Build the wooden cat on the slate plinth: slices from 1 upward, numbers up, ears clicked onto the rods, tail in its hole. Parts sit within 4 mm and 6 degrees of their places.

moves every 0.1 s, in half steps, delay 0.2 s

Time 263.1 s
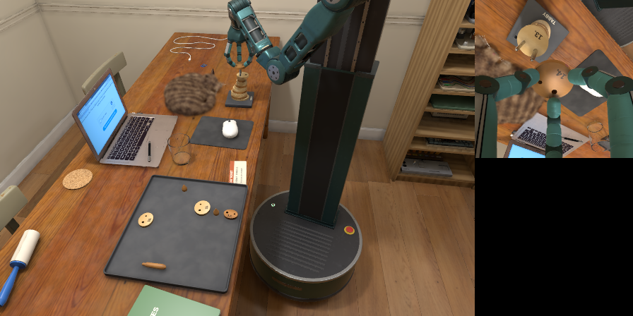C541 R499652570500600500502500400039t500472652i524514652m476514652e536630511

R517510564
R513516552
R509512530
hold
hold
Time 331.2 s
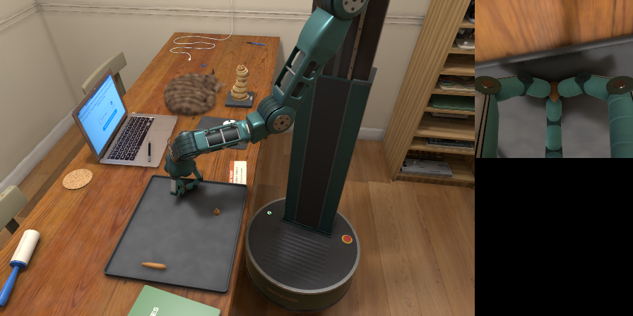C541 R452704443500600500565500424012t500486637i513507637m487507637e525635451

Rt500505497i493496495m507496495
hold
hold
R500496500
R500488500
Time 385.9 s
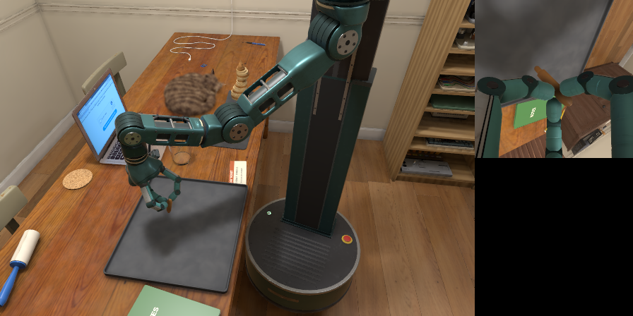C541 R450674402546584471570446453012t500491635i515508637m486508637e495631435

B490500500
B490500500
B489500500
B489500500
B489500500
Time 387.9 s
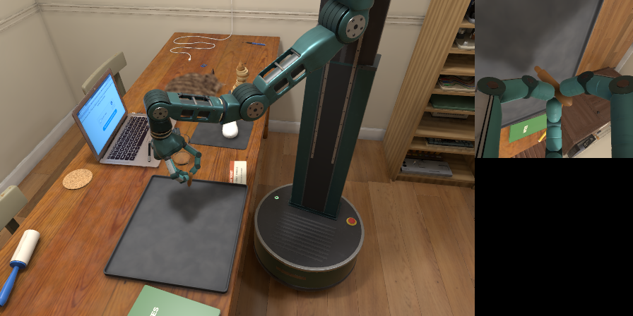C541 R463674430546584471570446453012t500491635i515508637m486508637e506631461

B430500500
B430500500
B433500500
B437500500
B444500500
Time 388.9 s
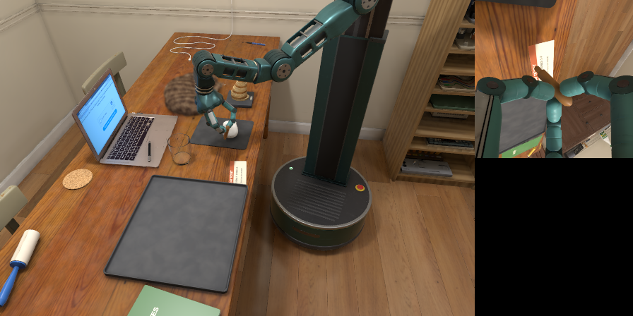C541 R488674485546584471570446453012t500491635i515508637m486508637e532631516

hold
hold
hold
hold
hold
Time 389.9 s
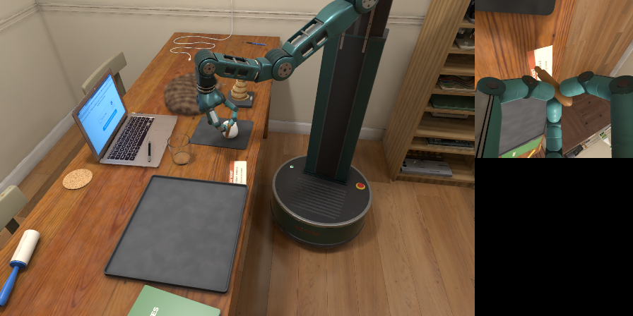C541 R488674486546584471570446453012t500491635i515508637m486508637e533631520

hold
hold
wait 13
R500492500498494496500
R500480504496488492500
R495466522492480484500
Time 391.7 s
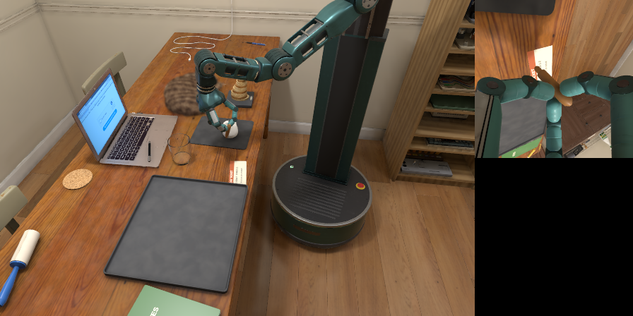C541 R488674486546584471570446453012t500491635i515508637m486508637e533631520

R493460544487476478500
R488462574485478476500
R486474596487484476500
R487486610492494480500
R491496616496500484500
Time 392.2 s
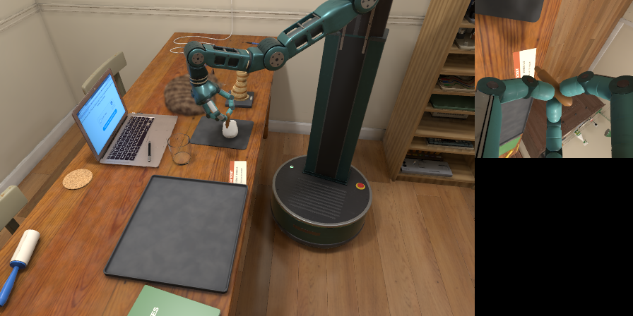C541 R487666495562574474567433469012t500491635i515508637m486508637e526622524

R495504616498506486500
R497508616498510488500
R497508616500514492500
R497508616504518494500
R495504616506520498500
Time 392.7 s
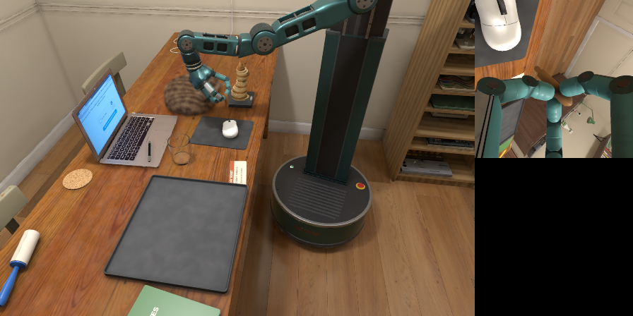C541 R486665524572563469556422472012t500491635i515508637m486508637e520616541

R491500616506524504500
R485494614506526508500
R483490612508528512500
R481488614510530514500
R485492612510532514500
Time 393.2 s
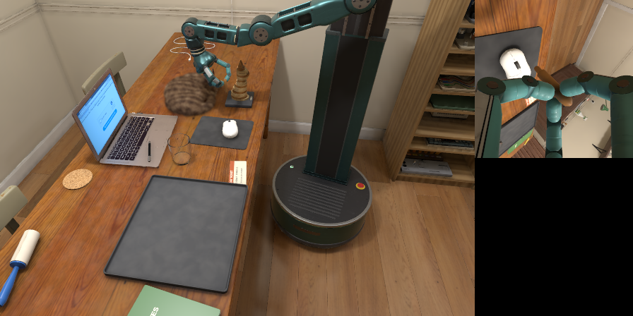C541 R484666553565564458550423459012t500491635i515508637m486508637e520615560

R491500610508534514500
R500510604506536512500
R512522596504538508500
R524534583502538504500
R532544569498538502500
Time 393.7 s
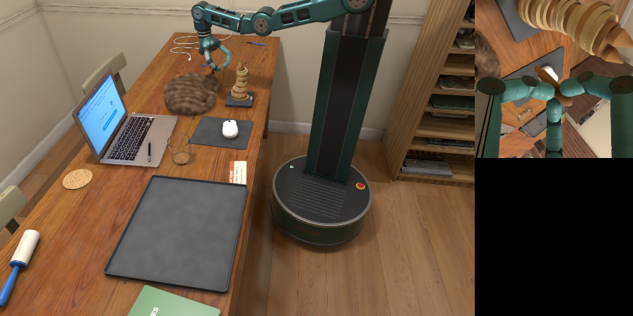C541 R480665581543574447543432440012t500491635i515508637m486508637e525614577

R535550555494538498500
R535552541490538498500
R533552527488538498500
R526548513488536498500
R520540502486534498500
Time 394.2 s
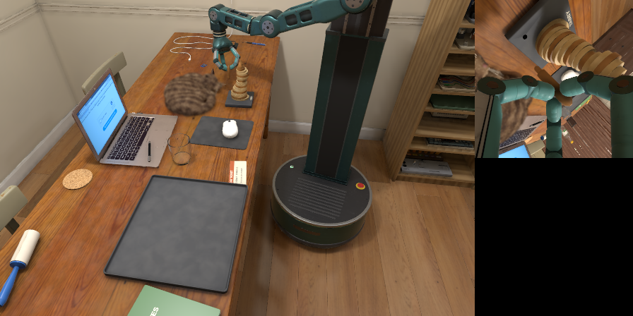C541 R487676597522572434521430431012t500491635i515508637m486508637e534622588

R512530496488526500500
R504520492490518500500
R500510494496510500500
hold
hold
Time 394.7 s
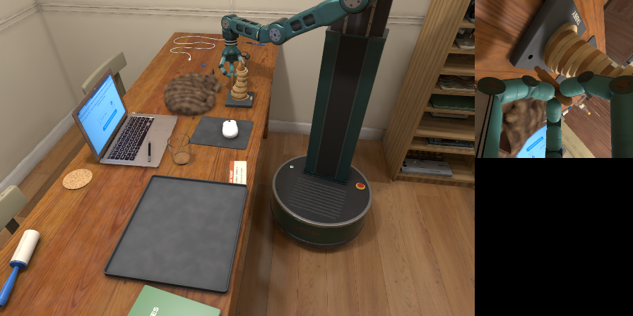C541 R491685598503564423503423436012t500491635i515508637m486508637e542630591

hold
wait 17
R500504494504496500500
R500510490508492500500
R502516486510490500500
R502516486508490498500
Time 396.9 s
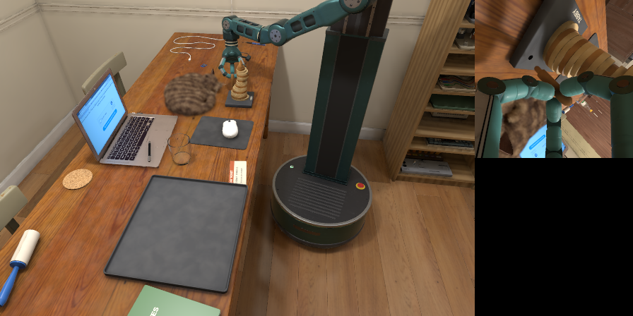C541 R491686598503564423503423436012t500491635i515508637m486508637e542631590

R502512490506494498500
R500504496502498500500
hold
hold
hold
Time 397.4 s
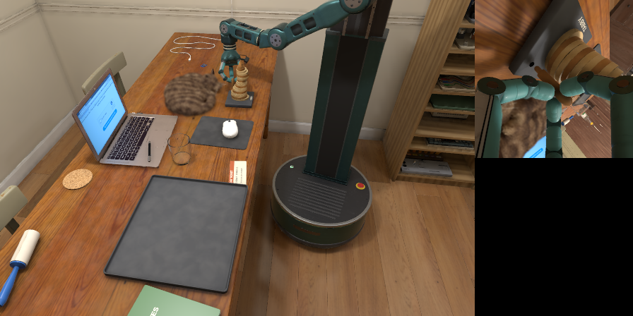C541 R491689595508569428506427432012t500491635i515508637m486508637e542634587

hold
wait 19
R500506500
R500510502
R500510502
R500506500
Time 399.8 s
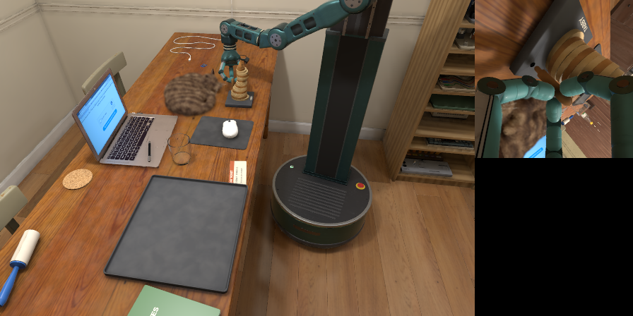C541 R491690595508569428506427432012t500491635i515508637m486508637e542634587

R500508500
R500510500
R500510500
R500510500
hold
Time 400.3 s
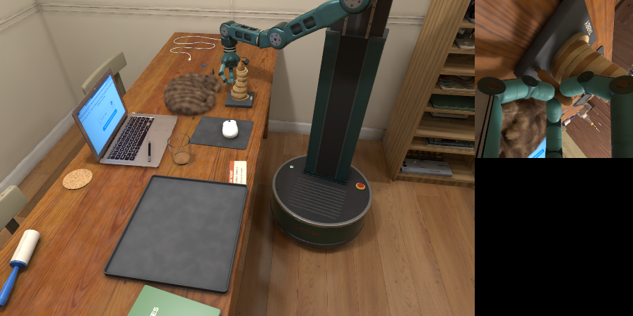C541 R491692595508569428506427432012t500491635i515508637m486508637e542633587

R500502500
hold
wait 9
R500504500
R500508500
hold
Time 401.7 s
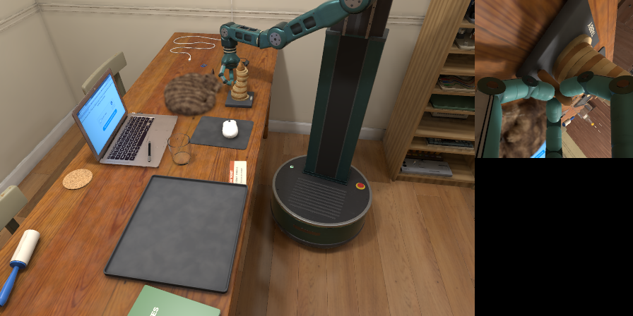C541 R491693595508569428506427432012t500491635i515508637m486508637e542633587

hold
Rt500496500i498499498m502499498
Rt500490501i502501499m497501499
Rt500487502i505503500m495503500
Rt500489501i506503500m494503500
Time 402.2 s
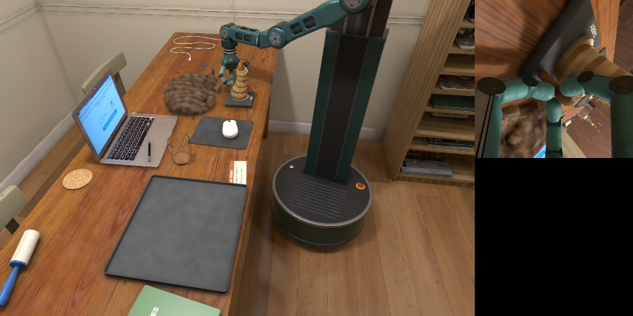C541 R491694595508569428506427432012t500491635i515508637m486508637e541632588

hold
hold
hold
hold
hold
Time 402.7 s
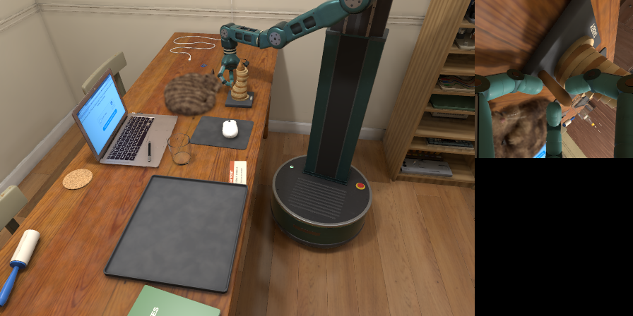C541 R491694595508569428506427432030t500476636i520512636m480512636e541632588

R498488512t500495500i504503500m496503500
R499472524t500490502i509505503m491505503
R497450534t500487507i512507508m488507508
R497436536t500490508
R495424536
R497420530t500498502m498501502
R499420524t500498502
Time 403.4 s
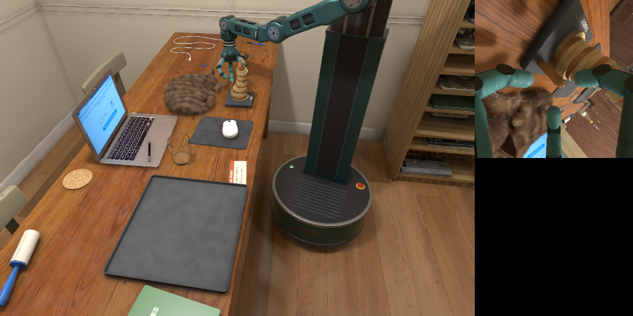C541 R490686601507569428506427432056t500464642i531518643m469518643e540627592

R499420522t500499500
R499418522t500500499
R499420522t500501499
R498436516
R500454510
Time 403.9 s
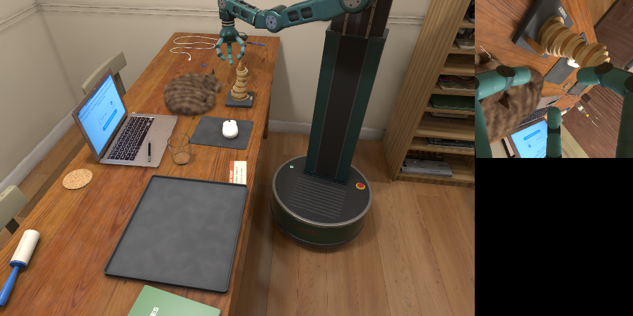C541 R490665608507569428506427431060t500461645i533519644m467519645e538618596

R500476504
R500490502
hold
hold
hold
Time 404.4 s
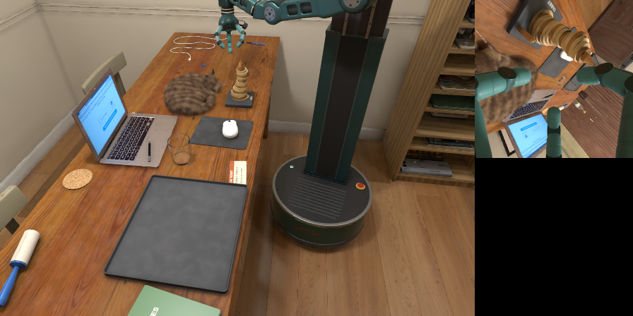C541 R489655611508569428506427432060t500462645i533519644m467519645e537612599

hold
hold
hold
hold
hold
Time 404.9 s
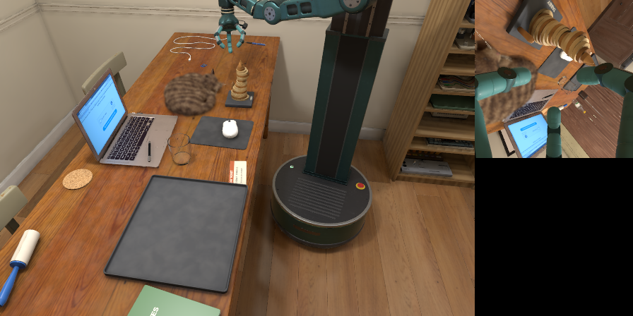C541 R490655611508569428506427432060t500462645i533519644m467519645e537612599

hold
hold
hold
hold
hold
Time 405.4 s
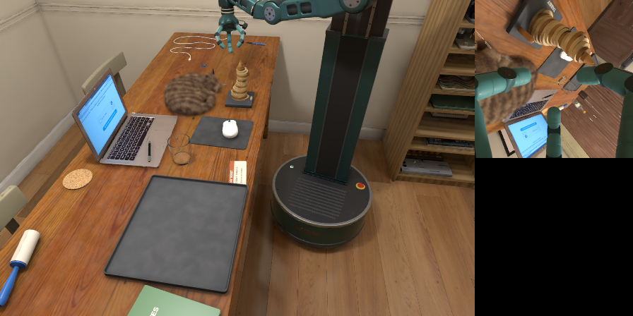C541 R490655611508569428506427432060t500462645i533519644m467519645e537612599

done
